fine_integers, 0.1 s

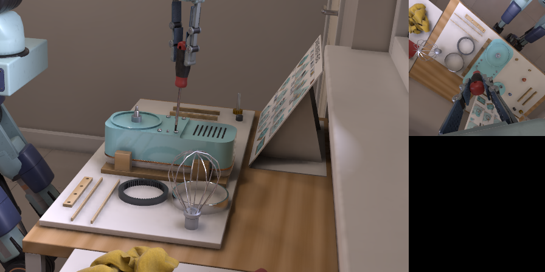R 504 -129 1025, 0 0 -100, -77 64 0, 31. Base. Camera 685 -1514 1366, -8 93 -35, 99 11 6
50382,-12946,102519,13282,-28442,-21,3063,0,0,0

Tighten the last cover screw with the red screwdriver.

50470,-13057,102119,10624,-29539,-25,2160,-1,4,1
